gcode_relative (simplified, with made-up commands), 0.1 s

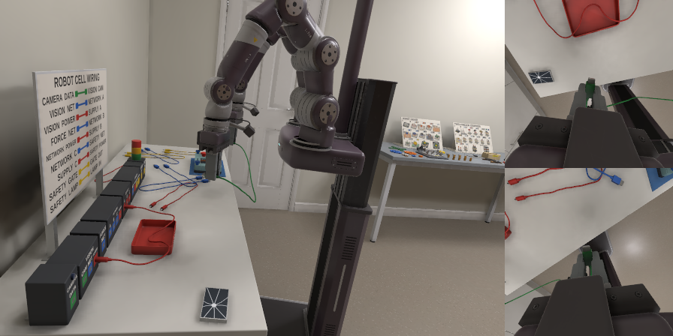R 336 -61 1044, 1 0 -100, -21 -98 0, 15. L 331 348 1039, -1 -1 -100, -21 -98 1, 15. Base. Camera 197 1166 1322, 3 -96 -29, -99 -7 12

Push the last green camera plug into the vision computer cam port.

T1 G91 G1 X0.0 Y0.0 Z0.0 A0.0 B0.0 C0.0 S0.3
T2 G91 G1 X0.0 Y0.0 Z0.0 A0.0 B0.0 C0.0 S0.5
